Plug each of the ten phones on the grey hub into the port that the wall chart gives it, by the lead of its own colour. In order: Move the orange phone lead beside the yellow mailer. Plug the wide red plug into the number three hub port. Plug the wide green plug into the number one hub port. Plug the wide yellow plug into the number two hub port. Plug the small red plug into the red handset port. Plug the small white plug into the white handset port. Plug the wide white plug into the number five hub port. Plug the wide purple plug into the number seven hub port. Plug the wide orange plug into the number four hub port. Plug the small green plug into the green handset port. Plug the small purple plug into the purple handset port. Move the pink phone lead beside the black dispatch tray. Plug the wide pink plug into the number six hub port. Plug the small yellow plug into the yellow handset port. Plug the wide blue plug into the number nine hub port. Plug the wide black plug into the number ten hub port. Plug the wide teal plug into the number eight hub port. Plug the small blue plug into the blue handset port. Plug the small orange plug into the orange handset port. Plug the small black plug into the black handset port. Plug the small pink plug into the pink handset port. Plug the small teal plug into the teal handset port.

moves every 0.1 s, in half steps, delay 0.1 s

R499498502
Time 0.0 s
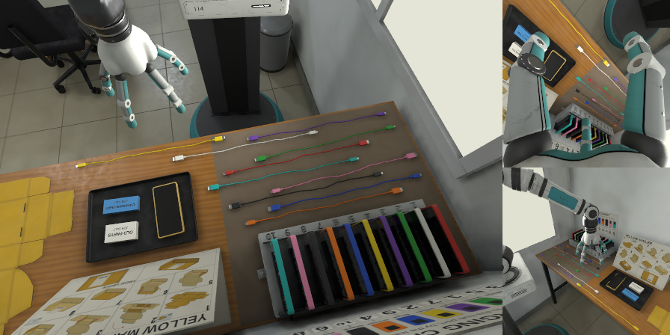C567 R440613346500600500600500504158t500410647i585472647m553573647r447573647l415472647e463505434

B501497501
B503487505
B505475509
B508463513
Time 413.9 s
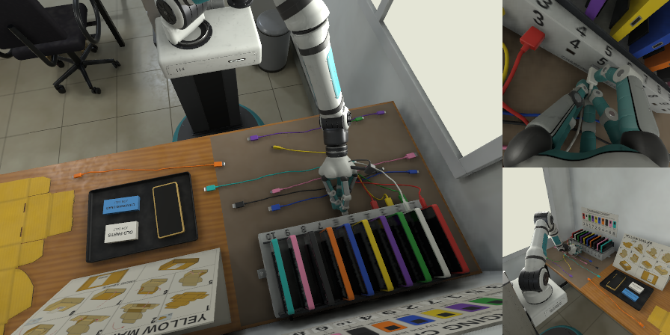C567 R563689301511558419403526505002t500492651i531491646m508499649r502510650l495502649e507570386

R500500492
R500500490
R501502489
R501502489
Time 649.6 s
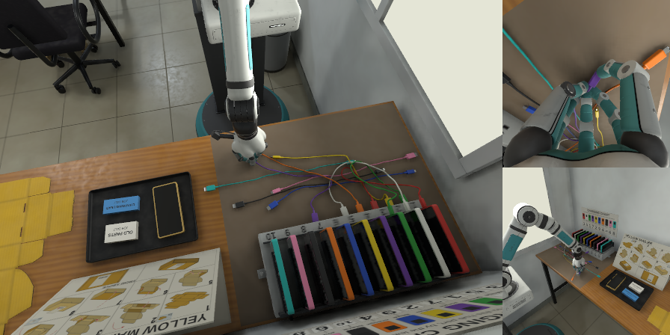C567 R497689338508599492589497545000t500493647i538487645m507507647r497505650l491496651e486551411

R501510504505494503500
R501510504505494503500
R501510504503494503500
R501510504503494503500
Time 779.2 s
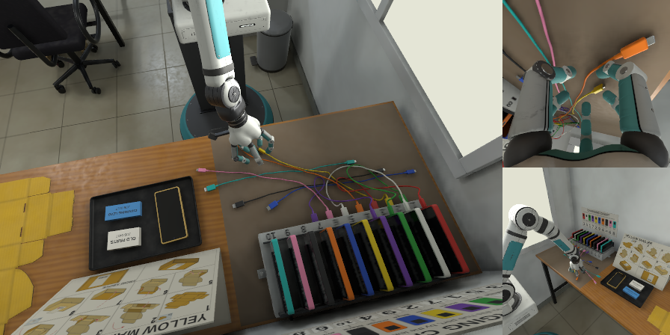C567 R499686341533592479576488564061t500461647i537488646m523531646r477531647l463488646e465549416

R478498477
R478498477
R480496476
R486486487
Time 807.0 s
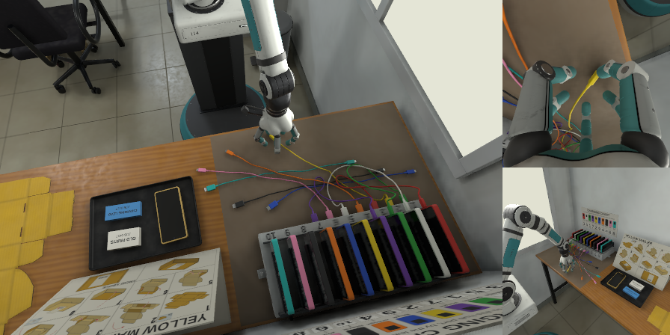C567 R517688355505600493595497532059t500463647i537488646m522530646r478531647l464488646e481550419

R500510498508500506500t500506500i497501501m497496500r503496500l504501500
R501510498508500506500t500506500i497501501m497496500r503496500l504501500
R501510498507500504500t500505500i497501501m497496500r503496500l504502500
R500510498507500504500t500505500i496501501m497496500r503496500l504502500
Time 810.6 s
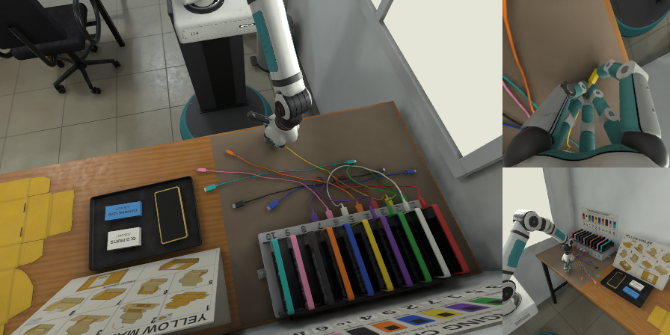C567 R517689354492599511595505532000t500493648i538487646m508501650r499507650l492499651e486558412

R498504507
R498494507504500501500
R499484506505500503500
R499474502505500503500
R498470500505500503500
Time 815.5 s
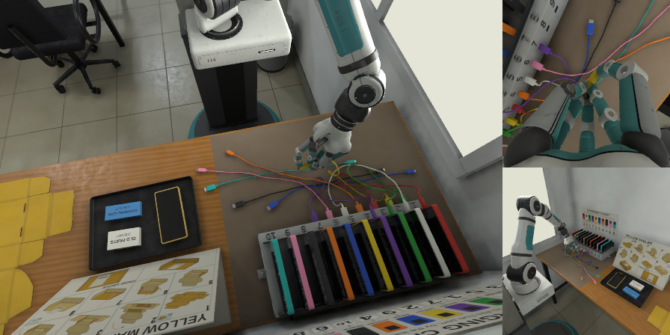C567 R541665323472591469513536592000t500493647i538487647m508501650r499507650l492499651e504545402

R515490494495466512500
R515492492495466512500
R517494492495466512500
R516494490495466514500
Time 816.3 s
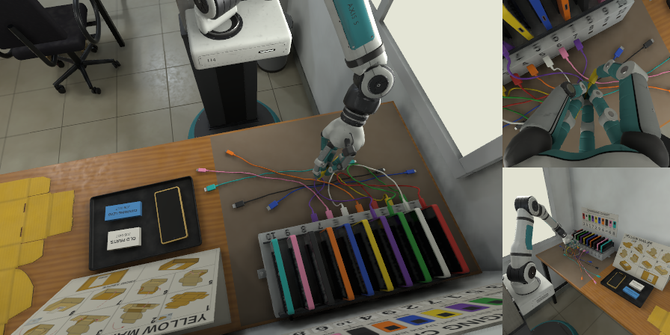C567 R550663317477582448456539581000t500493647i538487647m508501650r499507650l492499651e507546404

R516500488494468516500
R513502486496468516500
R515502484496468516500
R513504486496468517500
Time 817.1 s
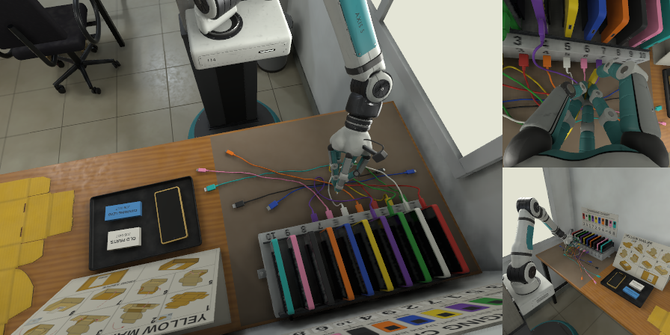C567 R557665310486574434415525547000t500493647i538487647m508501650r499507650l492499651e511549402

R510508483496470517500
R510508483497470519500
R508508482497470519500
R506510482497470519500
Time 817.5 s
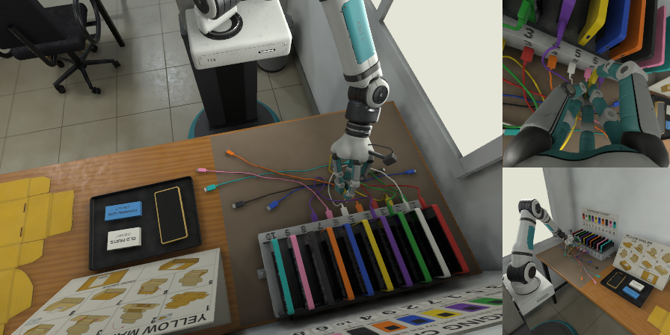C567 R560668305491571430404512525000t500493647i538487647m508501650r499508650l492499650e513551399

R506510482495470520500
R507512480496474517500
R509514479497480513500
R507512480498488507500
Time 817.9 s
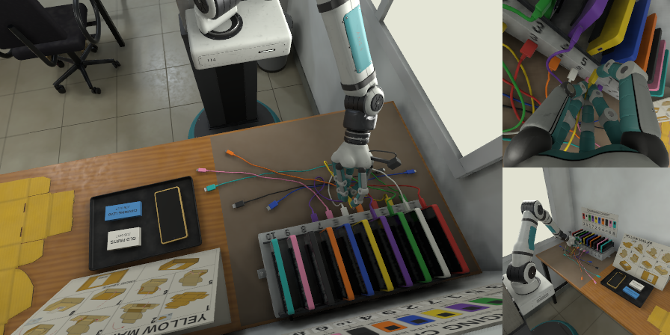C567 R562670301495568427400501507000t500493647i538487647m508501650r499508650l492499650e514553397

R504510483
R501502489
R500500498
hold
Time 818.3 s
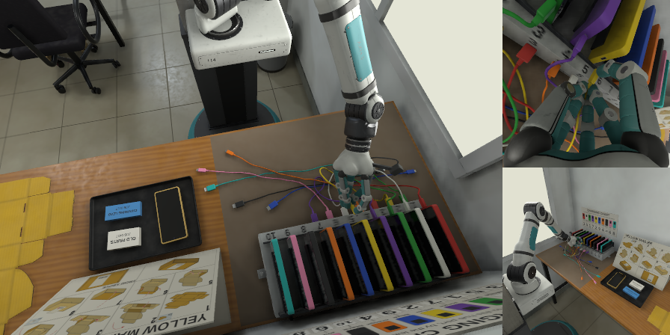C567 R563672298496568426400499504000t500493647i538487647m508501650r499508650l492499650e515556394

hold
hold
hold
hold
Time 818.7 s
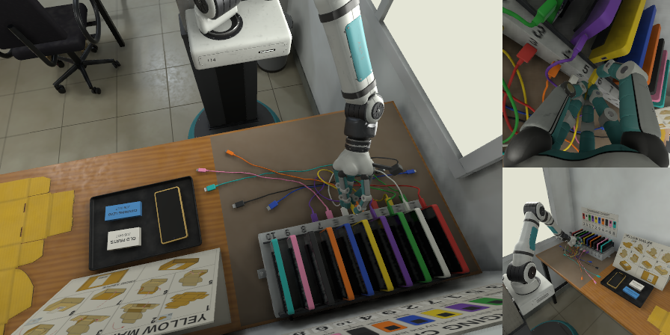C567 R563672298496568426400499504000t500493647i538487647m508501650r499508650l492500650e515556394

hold
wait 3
R499496496503502497500
R502494491509506494500
R503492487511506493500
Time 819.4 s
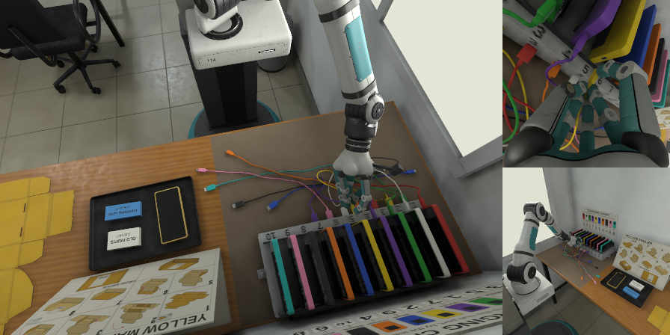C567 R563672297496569428400500505000t500493647i538487647m508501650r499508650l492500650e515556394

R505492488510506491500
R504494491
R499496494
R497496497
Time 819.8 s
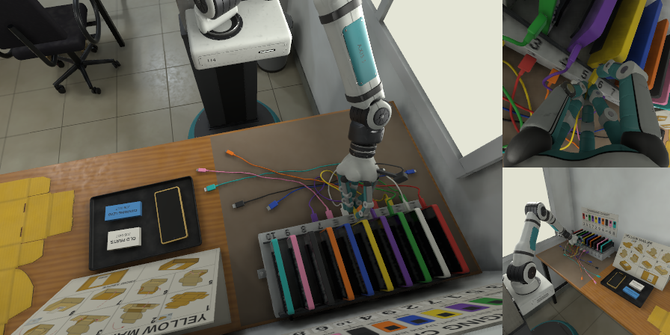C567 R565672295497573432400504509000t500493647i538487647m508501650r499508650l492500650e514557393

R499496496
R499498496
R499498496
hold
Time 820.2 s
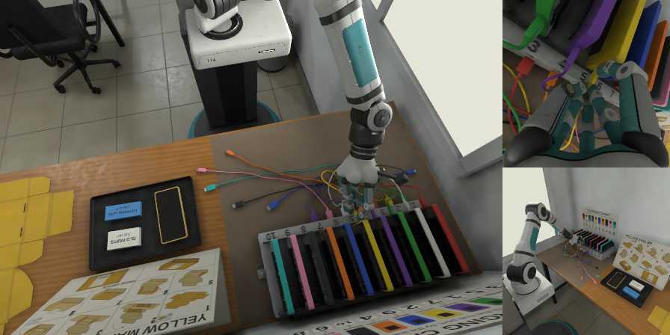C567 R565671294497573432400504509000t500493647i538487647m508501650r499508650l492500650e514557392

hold
R497498503r508482490
R497498505
R497500505
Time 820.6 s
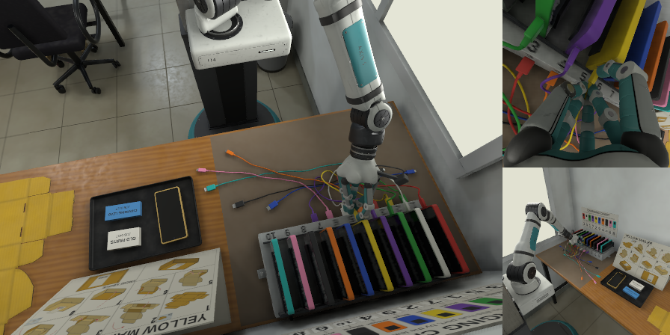C567 R565671294497573432400504509000t500493647i538487647m507501650r499508650l493500650e514557392

R497502505
R499502502
R500500498
R499496496
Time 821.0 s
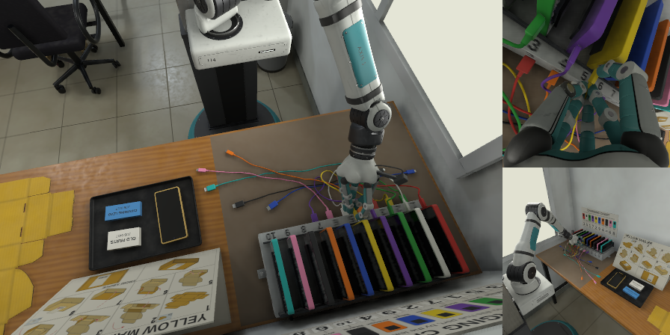C567 R565672294497573432400504509000t500493647i538488647m507501650r499508650l493500650e515557392

R499496494
Ri488504496
hold
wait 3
R498498500
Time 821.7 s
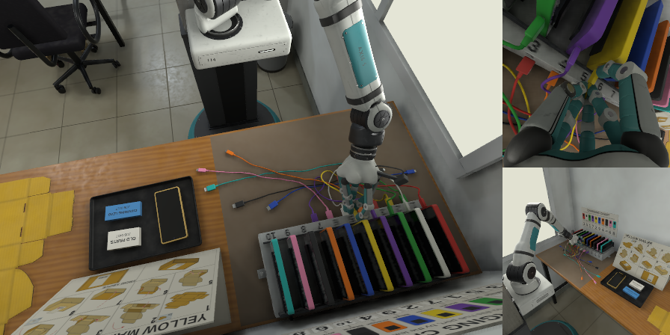C567 R565672294497573432400504509000t500493647i537488646m507501649r500508650l493500650e515558392

R497498505
R495496505
hold
R496494499
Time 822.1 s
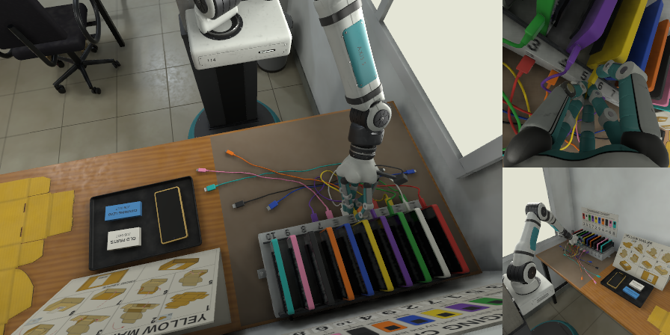C567 R564672294497573432400504509000t500493647i537487647m507500649r500508650l493500650e514557392

R497496497
R499498496
R499498496
hold
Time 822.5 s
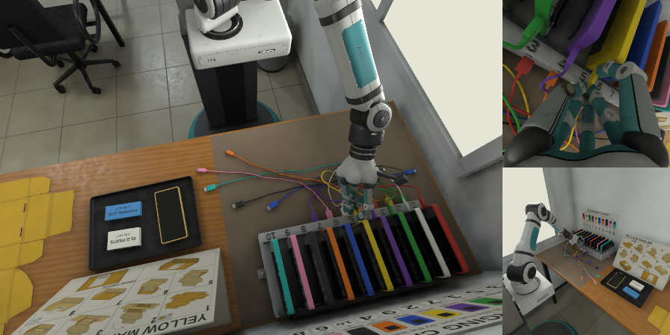C567 R565672294497573432400504509000t500493647i537488647m507500649r500508650l493500650e514557392

hold
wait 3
R497498497496500499500
R498496499489500497500
R500494498485500498500
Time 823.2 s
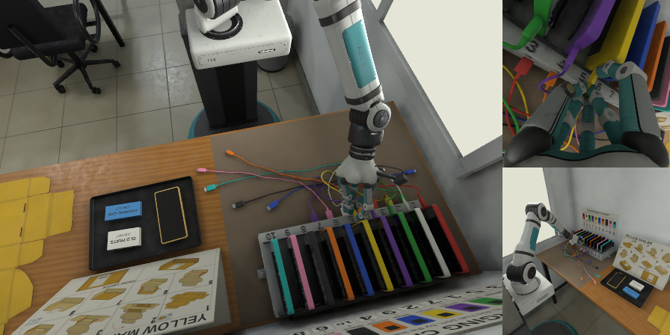C567 R564672293498571429401505509000t500493647i537487647m507500649r500508650l493500650e515557392

R500492500485500498500
R500494500484500496500
R500492500484500496500
R500492500484500496500
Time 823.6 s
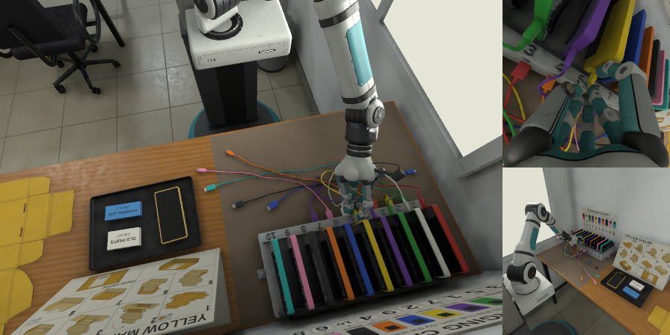C567 R564671293499563422401508508000t500493647i536487647m506500649r500509650l493500650e516558393

R502492500483500496500
R501494498483500498500
R501494498485500498500
hold
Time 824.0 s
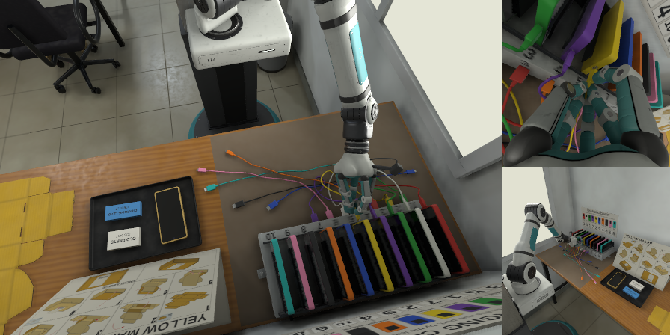C567 R565670293500555416401511507000t500493647i527491643m506500649r499509651l493500650e517559393

hold
hold
R501492496504498501500
R501492494509498502500
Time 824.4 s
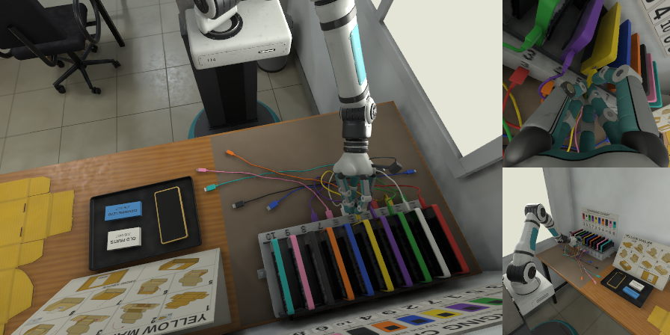C567 R565670294500554416401511507000t500493647i527492643m505500649r500509651l493500650e517559393

R501492494513500501500
R501494494513500501500
R500496492513500503500
R500496492513500503500
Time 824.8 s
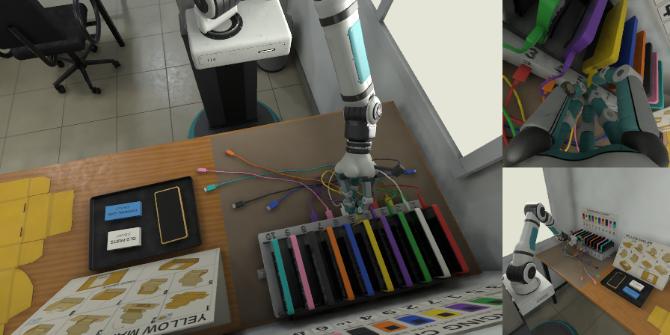C567 R565670294499561421401509508000t500493647i527492643m505500649r500509651l493500650e516558393

hold
hold
hold
R502496491t500515491i494501498m484486488r511477486l524505486
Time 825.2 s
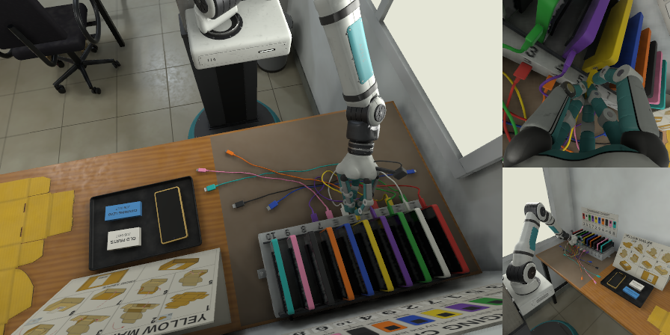C567 R565670294498565424401507508000t500493647i527492643m505500649r500509651l493500650e515557393

R501496489t500516491i493501498m484485487r512475485l525505486
Rm484485487l525505485
R500496490t500513493i498500500m488491492r508480489l520504490
R499498488t500512493i500499500m489493493r506482490l517503491
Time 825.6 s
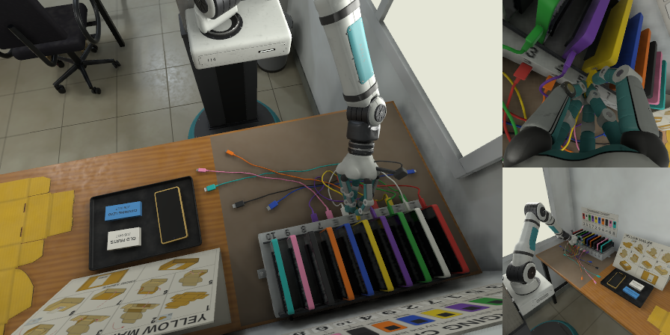C567 R565670293498565424401507508000t500492648i527492643m505498648r500508650l493500650e515557393

R501498485t500510495i503499502m491496496r504485494l514502494
Ri503499501
Rt500512494i501499500m490495495r506484492l516503492
Rt500513493i498500499m490494494r507483491l517504491
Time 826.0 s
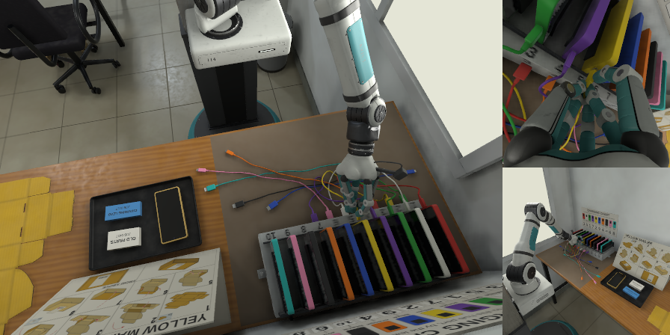C567 R565670293498565424401507508000t500491649i529491644m504497647r500508650l493499650e515558393

Rt500514492i496501499m489493493r508482490l518504490
Rt500515492i496501499m488491492r508480489l519504490
Rt500516491i495502498m487490491r509479488l520505489
Rt500513493i498501500m489493494r507482491l517503492
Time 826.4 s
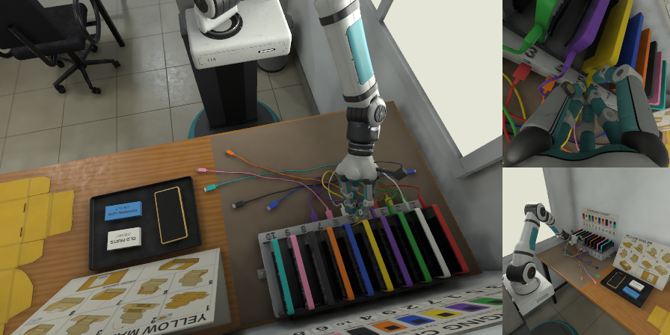C567 R565670293498565424401507508000t500491649i528491644m505498648r500508650l494500650e515558393

R499496488t500511495i502500501m491496496r504485494l513502494
R497496488t500511494i501499501r505485493
R497498486t500513493i500499500m490495495r506484492l515503492
R497498488t500514492i498500499m489493493r507482490l517503491
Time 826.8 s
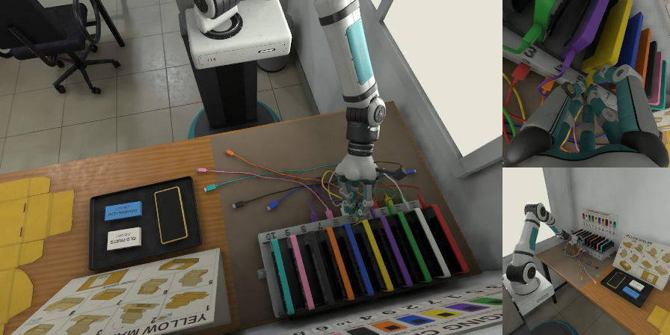C567 R565670293498565424401507508000t500491649i529491644m504498648r499509651l493500650e515557393

R497496488t500515492i496501498m489492492r508480489l519503490
R497496488i495502498m488490491r509479488l520504489
Rt500516491i494502498m487489491r510478487l522504488
Rt500517490i494502497m486488489r511477486l523504487
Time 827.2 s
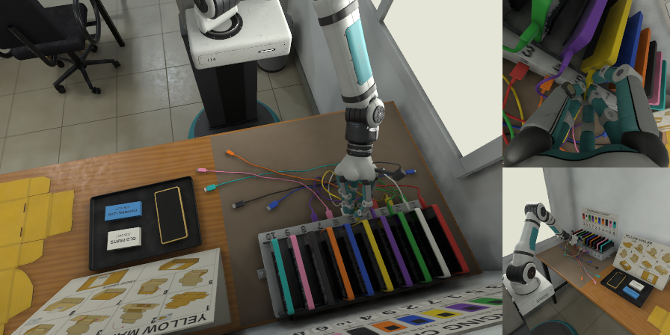C567 R564670293499565424401507508000t500491649i528491644m504498648r499509651l493501650e515557393

Ri493503497m485487489r511476485l524504486
R500498490t500518489i491503496m484486487r512475484l525505485
Rr512474484
Rl525505485
Rt500520488i490503496m483484486r513473483l527505484
R500500490t500521487i489504495m482484484r513472481l528506482
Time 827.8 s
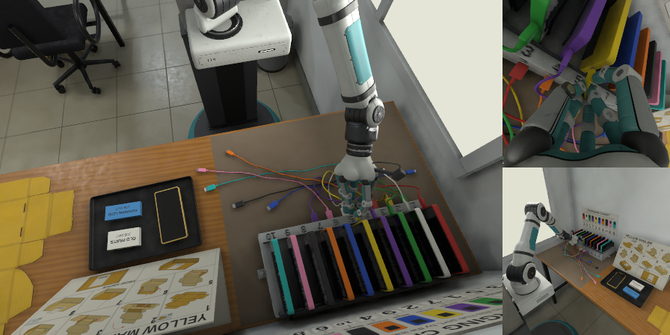C567 R564670293499565424401507508000t500491649i527491643m505498648r500509650l494501650e515557393

Rm482483484r513472481
R500502490502500500500
R500504490
hold
R500506490
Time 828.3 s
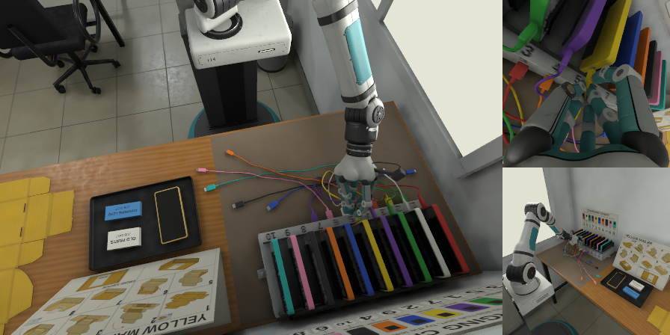C567 R564670293499565424401507508000t500491649i528491643m505498648r501509650l494501650e515557392

hold
hold
hold
Rt500522486i487505495m480482483r514470480l529506481
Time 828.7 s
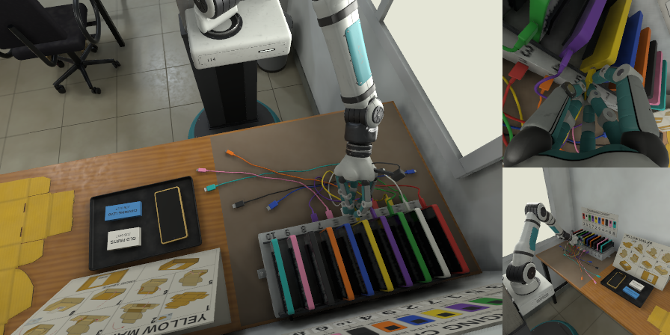C567 R564670293499565424401508508000t500491649i528491643m505498648r501509650l494501650e515558392

Ri486505494m480481482r514469479l530506480
R500502490
Rr514469479
Rt500521487i489504495m482485485r512472482l527506483
R501502487i488505495m481484484r512471481l528506482
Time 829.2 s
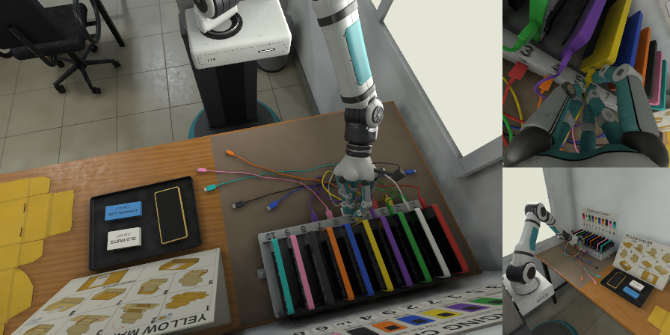C567 R564670293499565424401508508000t500491649i528490643m505497647r502509650l495501649e515558392

Rt500522487i487505495r513471481
Rt500520488i490504497m482487487r511474484l525505485
Rt500522487i489505496m481486486r511473483l526506484
Rt500522486i488505495m481485485r512472482l527506482
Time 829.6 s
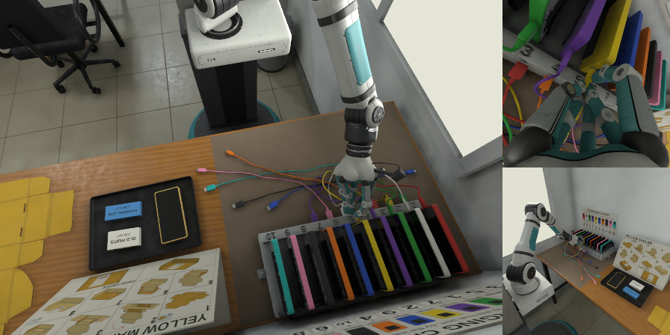C567 R564670292499565424401507508001t500490649i528490643m505496647r502508649l495501649e515558392

Rt500523485i486506494m480484483r513471480l529507481
Rt500524485i485506494m479483482r513470479l530507480
Rt500524485
hold
R501502487
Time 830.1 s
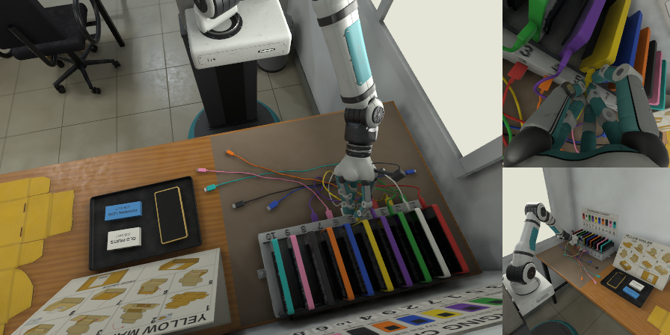C567 R564670292499565424401507508002t500491649i528489643m505495647r506509649l497502648e515558392

R501504485
hold
R502504485
hold
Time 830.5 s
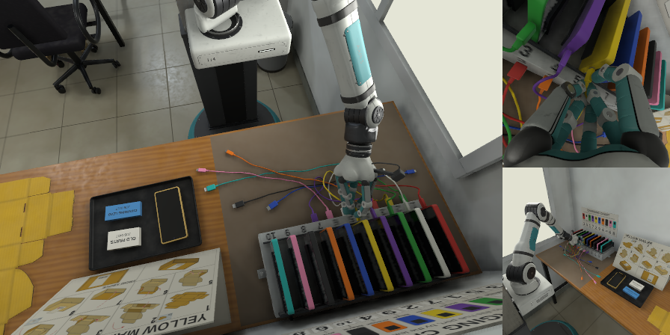C567 R564670292499564424401507508002t500491649i527489643m505495647r507509649l498503648e515558392

R502504485
hold
hold
R501504485
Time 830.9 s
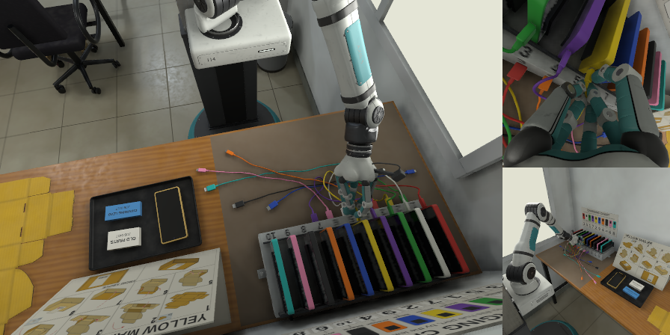C567 R564670292499564424401507508003t500491649i527489643m506496647r507510648l499503648e515558392

R501504485
R501502487l526504482
hold
R499502486
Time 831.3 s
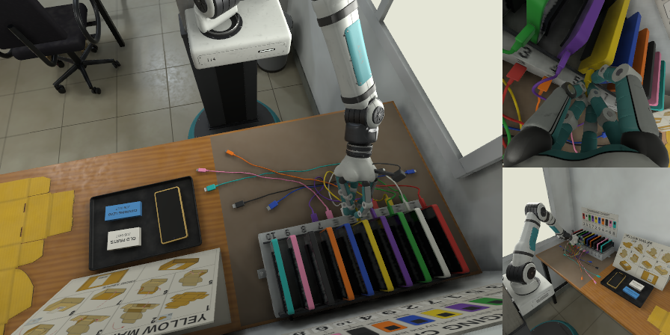C567 R564670292499565424401507508004t500492649i527489643m507495647r509510648l500504647e515558392

R499500488
hold
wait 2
R501504487
R501506487
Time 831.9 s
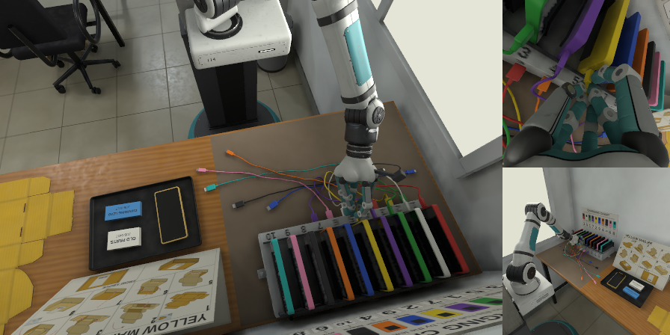C567 R563669292499565424401507508005t500492648i526489643m509495648r511510647l501504646e515557392

R501508489r505469482
R501510489
R501512487
R501512487
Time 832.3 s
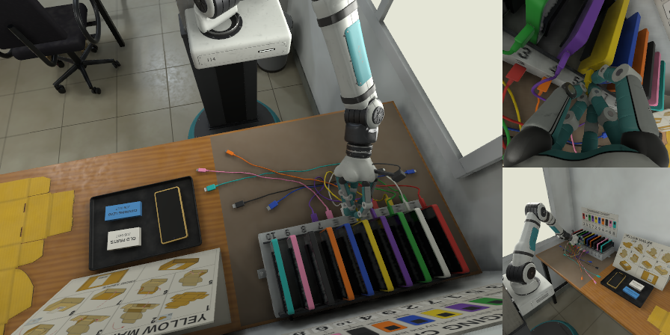C567 R564670292499564423401508508006t500493648i527490643m509495648r512509646l502505646e515558392

hold
R501512489
hold
hold
R499512488500500500500i486506494r503470483l522503485
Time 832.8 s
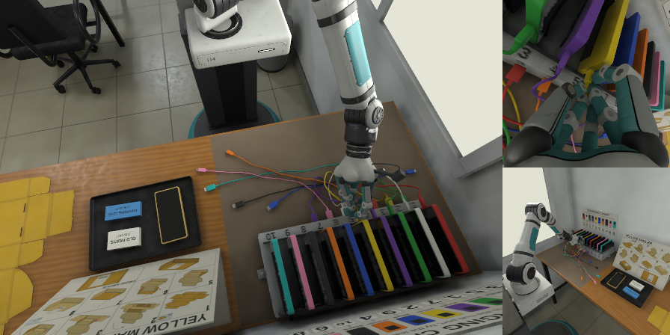C567 R564670292499564423401508508006t500493648i527490643m509495648r512509646l502505645e515558392

R499510488496500499500t500521487i487506495m476484483r503470484
R501510487493500498500r502471484l521502486
R501508489493500498500m476485483r502471485
R500506490493500498500t500520487i488505495l520502486
